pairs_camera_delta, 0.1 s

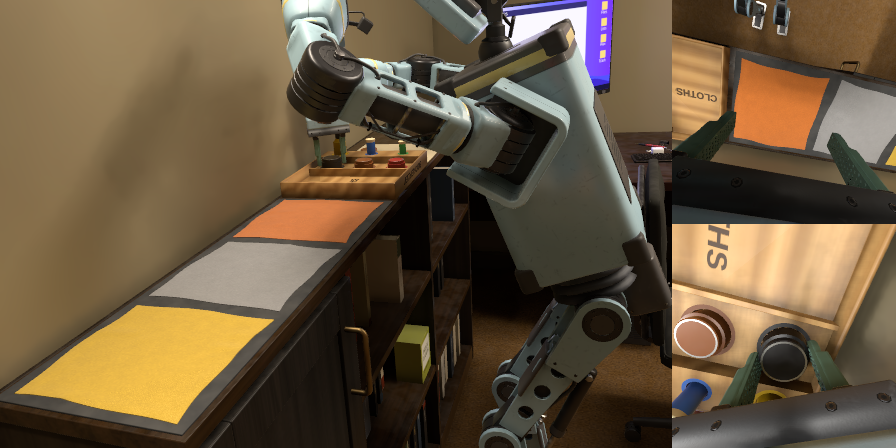R -12 -174 1690, 10 94 34, -99 14 -7, 55. L -14 -249 1234, 10 94 32, -37 34 -87, 110. Base. Camera 429, -10 -94 -33

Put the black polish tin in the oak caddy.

R: position x=+1 y=+5 z=+2 rotation rx=+0.0 ry=+0.0 rz=+0.1 grip=-4 | L: position x=+0 y=+0 z=+0 | base forward=+0 left=+0 turn_left=+0.0
